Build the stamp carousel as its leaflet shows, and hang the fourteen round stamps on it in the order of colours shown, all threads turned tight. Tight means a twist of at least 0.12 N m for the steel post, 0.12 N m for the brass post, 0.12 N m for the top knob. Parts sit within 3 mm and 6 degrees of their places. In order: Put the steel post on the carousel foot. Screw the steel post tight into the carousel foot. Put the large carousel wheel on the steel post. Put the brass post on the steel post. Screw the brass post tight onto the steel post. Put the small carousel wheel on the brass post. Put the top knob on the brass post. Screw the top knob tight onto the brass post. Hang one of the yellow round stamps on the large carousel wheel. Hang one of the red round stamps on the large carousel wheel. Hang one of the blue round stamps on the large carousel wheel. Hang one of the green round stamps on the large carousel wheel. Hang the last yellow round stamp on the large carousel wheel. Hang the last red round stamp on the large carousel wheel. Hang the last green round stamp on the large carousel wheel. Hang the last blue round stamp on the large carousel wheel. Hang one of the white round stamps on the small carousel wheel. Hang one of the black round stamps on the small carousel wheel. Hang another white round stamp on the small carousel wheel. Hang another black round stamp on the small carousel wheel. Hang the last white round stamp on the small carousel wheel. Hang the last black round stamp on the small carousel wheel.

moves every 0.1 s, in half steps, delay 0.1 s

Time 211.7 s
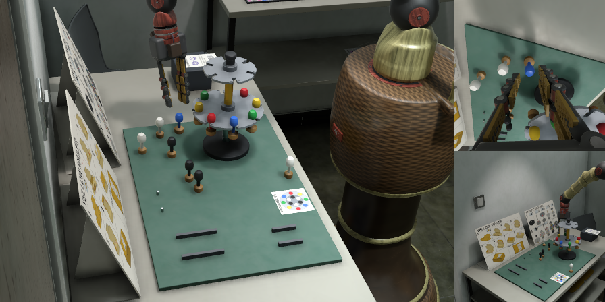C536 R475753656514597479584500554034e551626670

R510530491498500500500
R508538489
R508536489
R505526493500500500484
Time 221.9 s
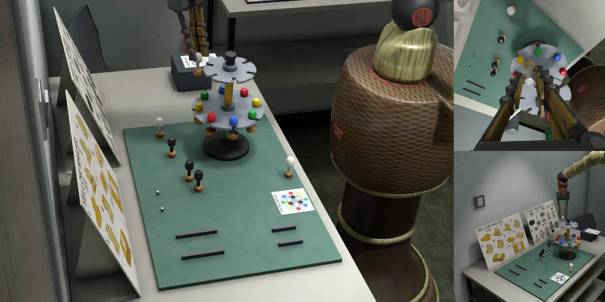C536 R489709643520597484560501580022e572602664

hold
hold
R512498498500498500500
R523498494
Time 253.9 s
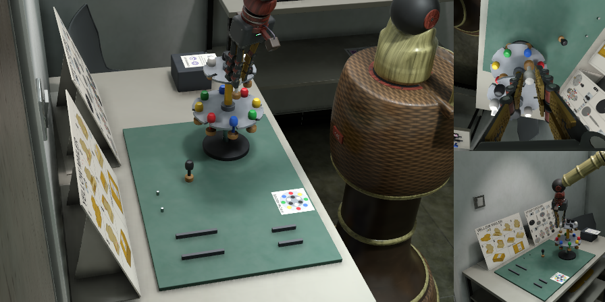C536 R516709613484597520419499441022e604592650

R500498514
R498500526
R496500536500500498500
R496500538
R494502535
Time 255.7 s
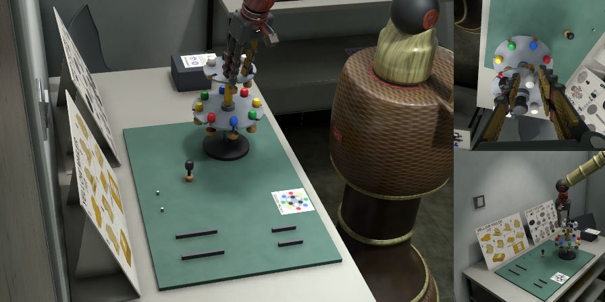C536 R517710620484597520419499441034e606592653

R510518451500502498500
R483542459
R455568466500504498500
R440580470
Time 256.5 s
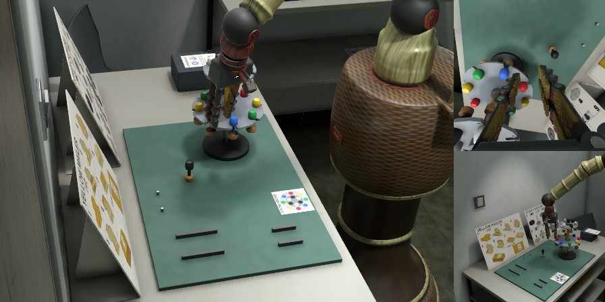C536 R504733603487597522417501444034e587604638

R438584469500502502500
R442578472500502502500
R455560478497502504500
R470536487
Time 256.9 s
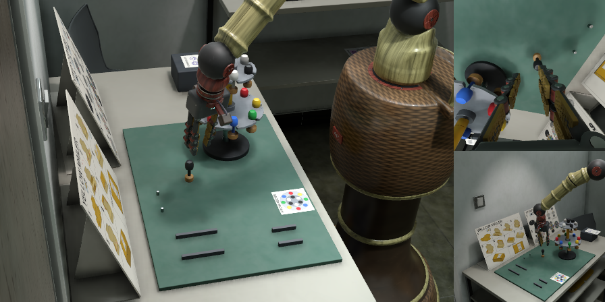C536 R492750596487597523416502445034e573618629

R487514496
hold
hold
hold
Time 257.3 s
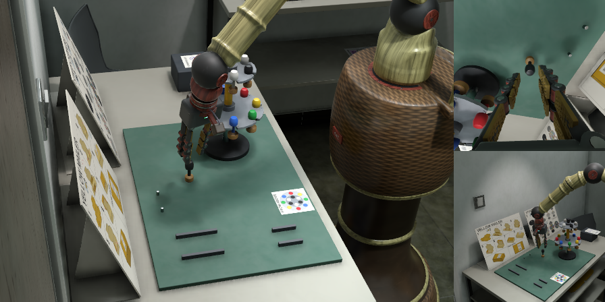C536 R489753595486597522416500446034e569623627

hold
R499506504
R497516506
R496530510
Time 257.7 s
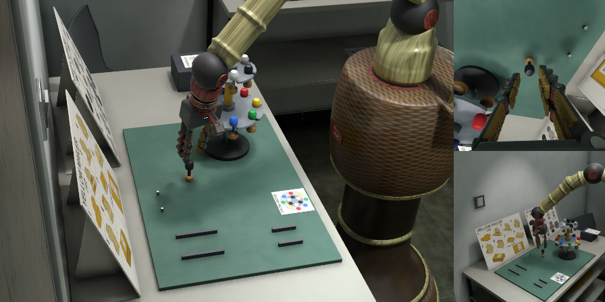C536 R489755595486597522416500446034e569623627

R494536509
R496534510
R497524508500500500484
R499512506
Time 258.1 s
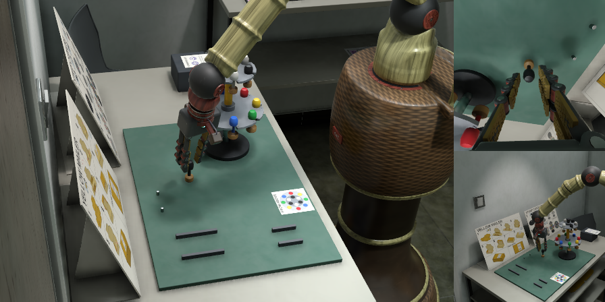C536 R488762596486597522416500446034e566627626

R499504504
hold
hold
hold
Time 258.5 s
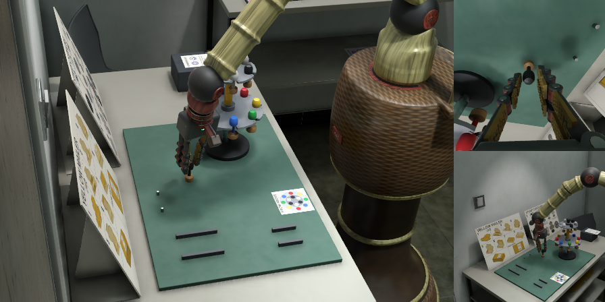C536 R488763597486597522416500446024e565629625

hold
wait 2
R501482504500506500500
R503462507500512500500
R502428512500522500500
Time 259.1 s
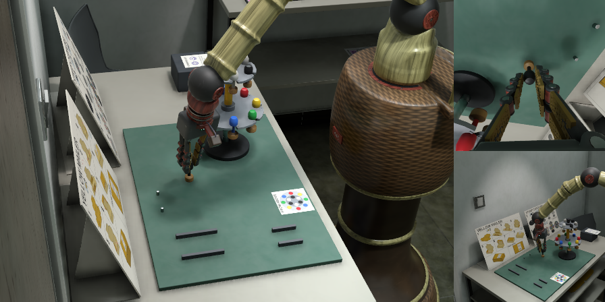C536 R488763597487597522415500447022e565629625

R504404523500530500500
R502390535500536500500
R503388543500536500500
R503388545500538500500
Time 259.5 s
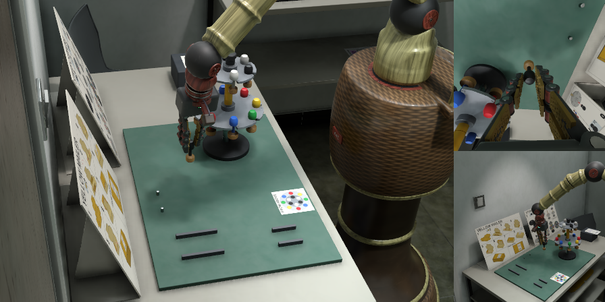C536 R488746600490597524407500463022e569620630

R503388545500538498500
R504388545502538498500
R504390545502538498500
R514402547502538498500
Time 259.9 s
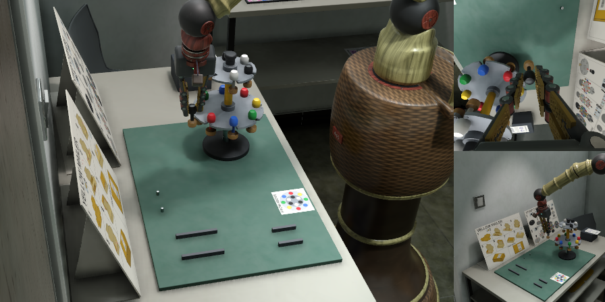C536 R488725609497597525401500488022e573610637

R524420551500536498500
R531450546500528500500
R530476536500518500500
R521494520
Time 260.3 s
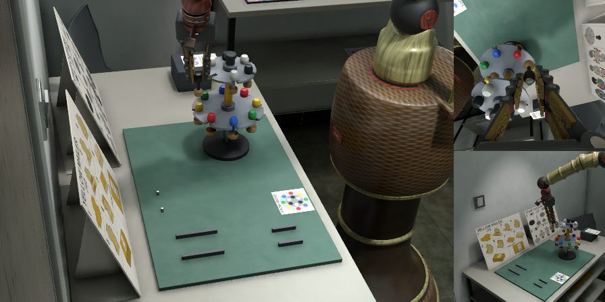C536 R492709618503597525401500511022e579603643

R507496507
hold
R500498502500502500500
hold
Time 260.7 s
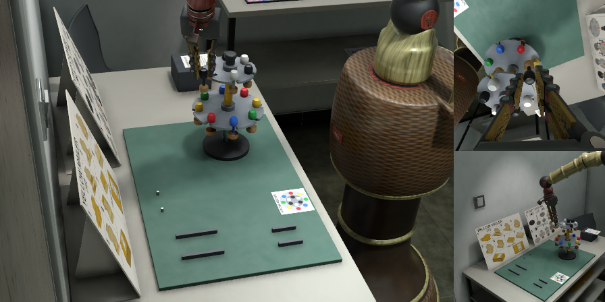C536 R494709620504597525401500515022e580602644

hold
hold
R509498508
R514498515500498500500
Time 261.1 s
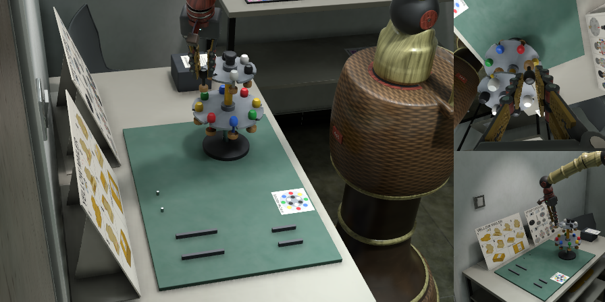C536 R494709620504597525401500516022e580602644

R519498519
R521496522
R525500522
R523500522
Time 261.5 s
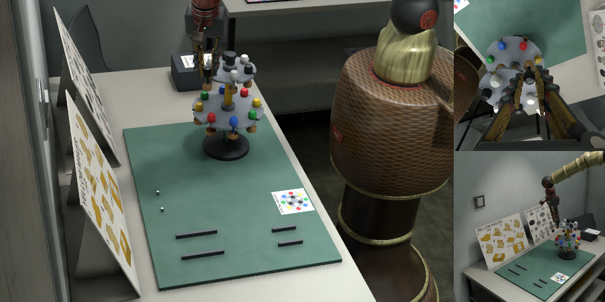C536 R498709623504597525401500515022e583600646

R519502519
R515502517500500500512
R510502510
R505500505
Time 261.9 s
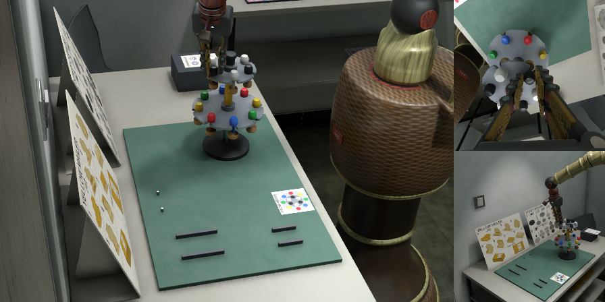C536 R501710626504597525401500515022e586599648

hold
hold
R501498504
hold
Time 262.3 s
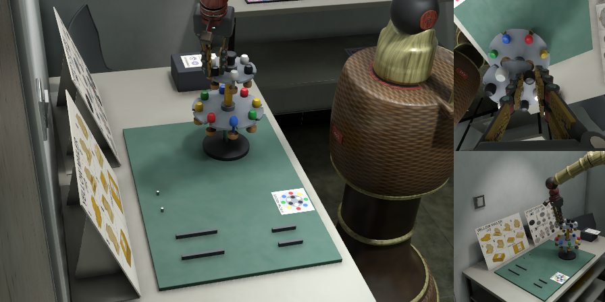C536 R502710627504597525401500515022e586599648

hold
hold
hold
hold
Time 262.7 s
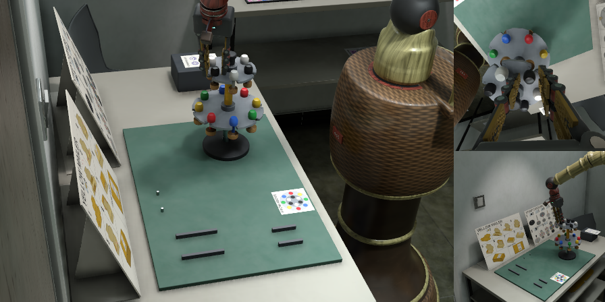C536 R502711627504597525401500515034e586599648

R500494488
R496492473
R494488450
R493484436500500500536
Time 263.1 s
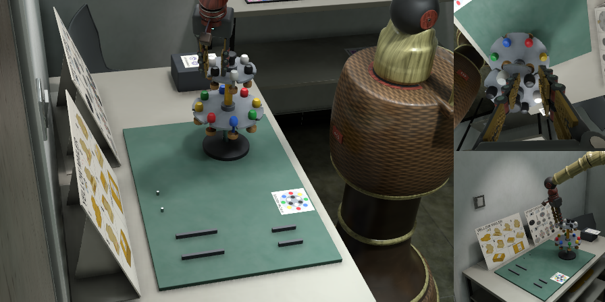C536 R501710623504597525401500515034e585599647

R489472423
R489460421
R489450421
R491446423
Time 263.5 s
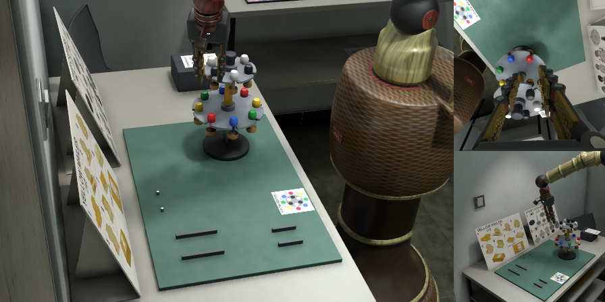C536 R499704607504597526401500515036e582602640

R492456440
R494470463
R498486486
hold
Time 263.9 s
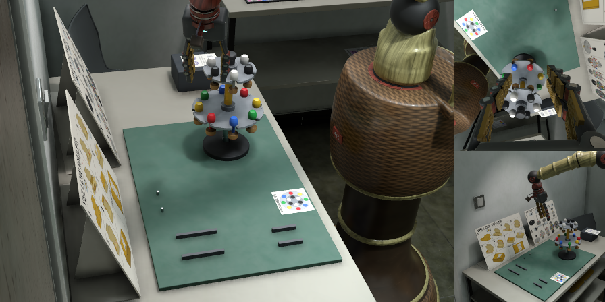C536 R497697596504597526401500515068e580603635

hold
hold
hold
hold
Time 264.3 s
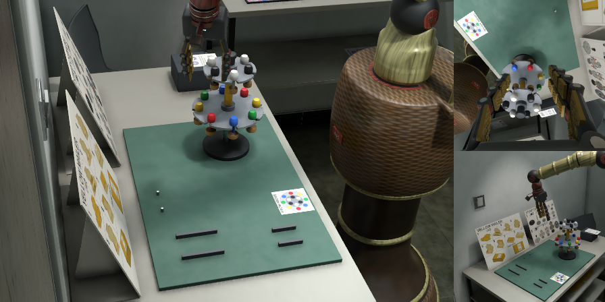C536 R497697596504597525401500515070e580603634

hold
hold
hold
hold
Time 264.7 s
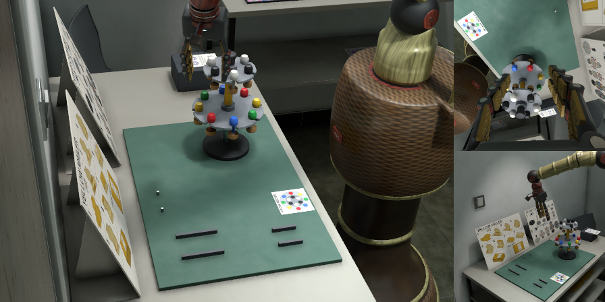C536 R497697596504597525401500515070e580603634

hold
hold
hold
hold
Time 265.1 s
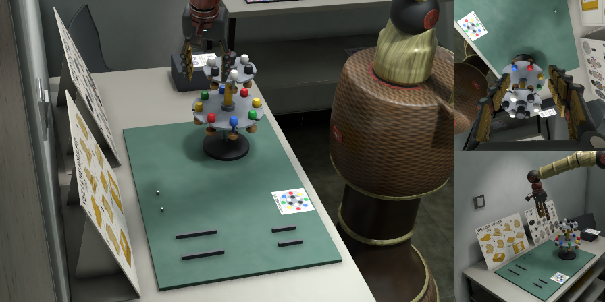C536 R497697596504597525401500515070e580603634

done
